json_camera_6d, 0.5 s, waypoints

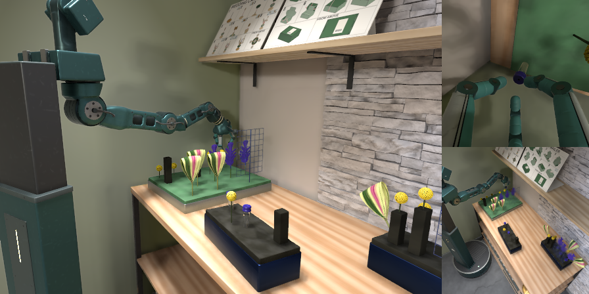R 15 1 1597, 7 85 52, -96 21 -20, 34, tips 0 -26 152, 22 13 151, -22 13 152. Base. Camera 489, 1 -98 -21
{"arm": {"position": [0.015, 0.001, 1.597], "rotation": [0.280, 0.480, -0.831, -0.957, 0.207, -0.203], "gripper": 0.034, "thumb": [0.000, -0.026, 0.152], "index": [0.022, 0.013, 0.151], "middle": [-0.022, 0.013, 0.152]}, "base": [0.000, 0.000, 0.000]}

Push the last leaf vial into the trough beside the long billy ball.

{"arm": {"position": [0.016, 0.033, 1.604], "rotation": [0.284, 0.483, -0.828, -0.956, 0.207, -0.207], "gripper": 0.035, "thumb": [0.000, -0.026, 0.153], "index": [0.023, 0.014, 0.153], "middle": [-0.022, 0.013, 0.153]}, "base": [0.000, 0.000, 0.000]}
